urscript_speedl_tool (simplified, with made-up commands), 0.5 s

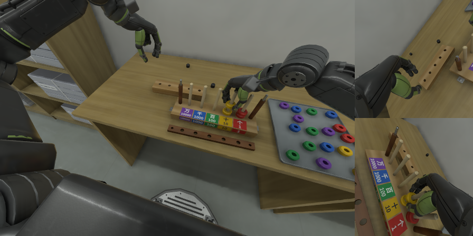R 199 333 336, 0 100 1, -40 -1 92, 28, tips 15 24 124, 24 66 125, 6 68 125, -10 43 56, -22 42 51. L -99 222 470, 2 100 2, -66 3 -75, 32, tips 15 -23 124, 24 -70 125, 6 -71 126, -10 -40 66, -21 -40 59. Base. Camera 1223, 0 78 62, 100 0 0

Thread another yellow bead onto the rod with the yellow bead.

right: speedl(in_tool([-0.001, 0.000, 0.041, -0.01, -0.01, 0.00]), a=5)
right: rq_move(165)
right: set_thumb([-0.001, -0.031, 0.005])
right: set_index([0.003, 0.017, 0.002])
right: set_middle([0.000, 0.018, 0.004])
right: set_ring([0.000, 0.000, 0.000])
right: set_little([0.000, 0.000, 0.000])
left: speedl(in_tool([0.000, 0.000, 0.000, 0.00, 0.00, 0.00]), a=5)
left: rq_move(170)
left: set_thumb([0.000, 0.000, 0.000])
left: set_index([0.000, 0.000, 0.000])
left: set_middle([0.000, 0.000, 0.000])
left: set_ring([0.000, 0.000, 0.000])
left: set_little([0.000, 0.000, 0.000])
set_base([0.000, 0.000, 0.000])
